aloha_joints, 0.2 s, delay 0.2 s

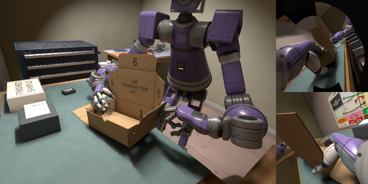R joints 32 35 -11 99 106 -48 -8, 478 -109 78, -9 91 -40, 95 20 24, 96, tips 17 -10 123, 21 106 124, 4 106 125, -12 107 121. L joints 49 25 2 83 102 -95 -74, 482 158 95, 5 -64 -76, -5 76 -65, 48, tips 15 -18 125, 26 -88 125, 6 -76 126, -10 -40 66. Torso joints 420. Base. Camera 917 334 419, -74 -53 -41, -60 80 5
[0.859, 0.443, 0.037, 1.449, 1.773, -1.650, -1.296, 0.50, 0.015, -0.018, 0.125, 0.026, -0.088, 0.125, 0.006, -0.076, 0.126, -0.010, -0.040, 0.066, 0.554, 0.617, -0.195, 1.732, 1.854, -0.829, -0.144, 1.00, 0.017, -0.010, 0.123, 0.021, 0.106, 0.124, 0.004, 0.106, 0.125, -0.012, 0.107, 0.121, 0.420, 0.000, 0.000, 0.000]

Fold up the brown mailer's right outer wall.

[0.866, 0.461, 0.049, 1.428, 1.784, -1.670, -1.303, 0.44, 0.015, -0.019, 0.125, 0.023, -0.077, 0.125, 0.006, -0.075, 0.125, -0.010, -0.040, 0.066, 0.552, 0.621, -0.202, 1.729, 1.848, -0.826, -0.121, 1.00, 0.018, -0.007, 0.123, 0.021, 0.106, 0.125, 0.004, 0.106, 0.125, -0.015, 0.104, 0.123, 0.420, 0.000, 0.000, 0.000]
